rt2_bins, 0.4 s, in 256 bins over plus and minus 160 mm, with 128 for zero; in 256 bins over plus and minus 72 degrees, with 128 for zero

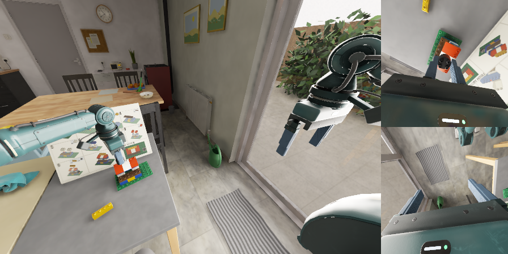R 274 -382 315, 0 0 -100, 0 100 0, 110. L 569 147 136, -1 1 -100, 88 47 0, 29. Base. Camera 115 -27 539, 80 -25 -54, -30 -95 0

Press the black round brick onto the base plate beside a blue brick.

0 128 128 128 128 128 128 0 140 67 107 128 128 111 210 128 128 128
